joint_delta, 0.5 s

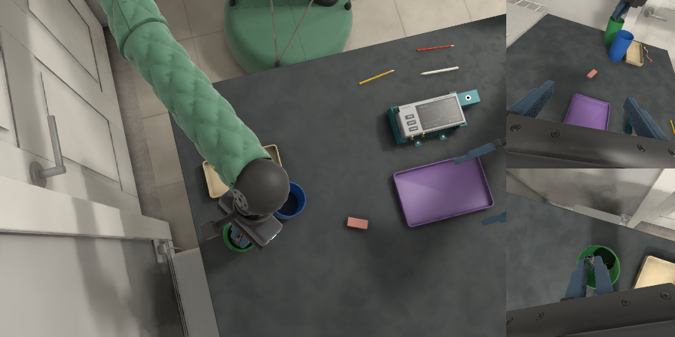R joints 80 -13 -75 62 53 -89 -99, 852 397 130, 39 7 -92, -15 -98 -14, 13. L joints -36 57 59 114 -76 70 -38, 530 700 180, 69 -46 -56, -56 -83 -2, 110. Torso joints 663. Camera 853 421 1031, -14 -9 -99, -58 81 0

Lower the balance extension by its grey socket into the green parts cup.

R497473471451498461488496 L500500500501500500501500
